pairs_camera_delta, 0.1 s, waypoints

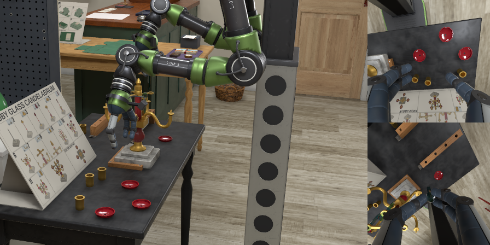R -131 -185 2002, 2 92 38, 72 -28 64, 8, tips 0 -11 145, 12 13 146, -12 14 146. L -185 48 1631, 1 93 36, -41 33 -85, 65, tips 0 42 146, 12 -41 147, -12 -40 147. Base. Camera 1491, 3 -95 -32

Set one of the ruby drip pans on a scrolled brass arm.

R: position x=+12 y=-18 z=-101 rotation rx=-0.6 ry=-17.4 rz=-6.2 grip=-8 thumb thumb_x=+0 thumb_y=+6 thumb_z=-2 index index_x=+0 index_y=-5 index_z=-2 middle middle_x=+0 middle_y=-5 middle_z=-2 | L: position x=-22 y=+72 z=-60 rotation rx=-1.6 ry=-19.4 rz=-5.3 grip=+1 thumb thumb_x=+0 thumb_y=+1 thumb_z=-1 index index_x=+0 index_y=-1 index_z=+0 middle middle_x=+0 middle_y=+0 middle_z=+0 | base forward=+1 left=+0 turn_left=+0.0
